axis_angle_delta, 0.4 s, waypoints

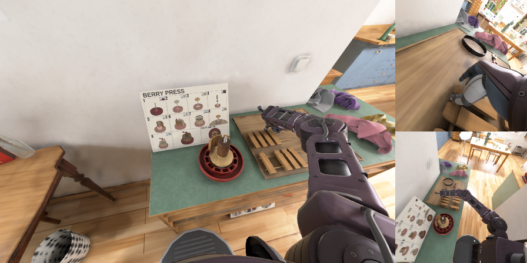R 565 -523 826, 19 0 -98, 2 -100 1, 23, tips 13 15 105, 13 64 106, 5 37 62, -8 34 55, -18 33 50. Base. Camera 129 -18 1380, 67 -13 -74, -19 -98 0

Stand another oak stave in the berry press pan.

position: -0.9 0.0 -0.2; gripper: 2.4; thumb: 0.0 0.0 0.0; index: 0.0 0.0 0.0; middle: 0.0 0.0 0.0; ring: 0.0 0.0 0.0; little: 0.0 0.0 0.0
base: 0.0 0.0 0.0
